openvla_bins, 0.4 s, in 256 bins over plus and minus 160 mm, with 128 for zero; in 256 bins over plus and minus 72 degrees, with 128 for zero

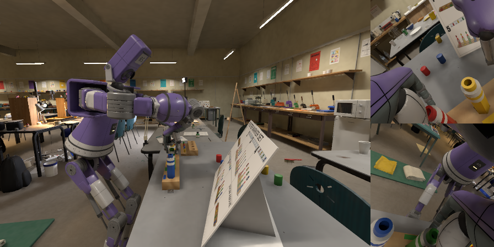R -63 126 760, 1 99 16, -93 -5 36, 16, tips 15 24 124, 15 66 126, 6 44 74, -10 40 65. L -70 103 916, 2 99 15, -100 2 2, 16, tips 15 -24 124, 15 -67 126, 7 -43 74, -10 -40 66. Base. Camera 1181, -1 -99 -15

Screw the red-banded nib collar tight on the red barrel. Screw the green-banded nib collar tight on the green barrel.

128 128 128 128 200 139 0 129 136 125 129 122 125 128 128 125 128 128 125 129 128 128 129 199 139 0 129 118 126 129 137 126 128 128 124 128 128 124 128 128 128
